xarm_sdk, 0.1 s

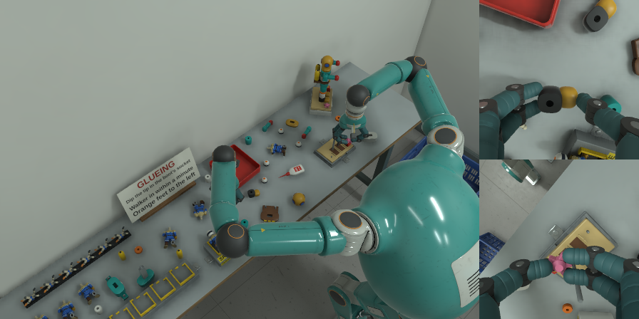R 377 -125 111, 0 -2 -100, 70 71 -1, 9, tips 0 -15 130, 12 11 130, -12 11 130. L 504 337 68, 0 0 -100, -95 -32 0, 36, tips 0 27 145, 12 -26 146, -12 -26 146. Base. Camera -233 862 1475, 47 -38 -80, -65 -76 -3
right.set_servo_cartesian([376.8, -125.2, 111.1, -179.2, 0.6, 135.4])
right.set_gripper_position(64)
right.move_thumb(0.0, -15.1, 129.6)
right.move_index(11.5, 11.5, 130.2)
right.move_middle(-11.5, 11.4, 130.2)
left.set_servo_cartesian([503.8, 337.2, 68.0, 180.0, 0.2, -71.4])
left.set_gripper_position(243)
left.move_thumb(0.0, 27.1, 145.2)
left.move_index(11.5, -26.4, 146.1)
left.move_middle(-11.5, -26.0, 146.2)
base.move(0.0, 0.0, 0.0)

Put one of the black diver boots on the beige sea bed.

right.set_servo_cartesian([388.1, -101.9, 92.1, -179.2, 0.6, 143.9])
right.set_gripper_position(0)
right.move_thumb(0.0, -8.1, 123.7)
right.move_index(11.5, 6.6, 128.3)
right.move_middle(-11.5, 8.3, 129.1)
left.set_servo_cartesian([503.8, 337.0, 67.6, 180.0, 0.2, -71.4])
left.set_gripper_position(143)
left.move_thumb(0.0, 18.1, 142.3)
left.move_index(11.5, -17.9, 144.2)
left.move_middle(-11.5, -17.6, 144.2)
base.move(-0.1, -0.1, 0.0)
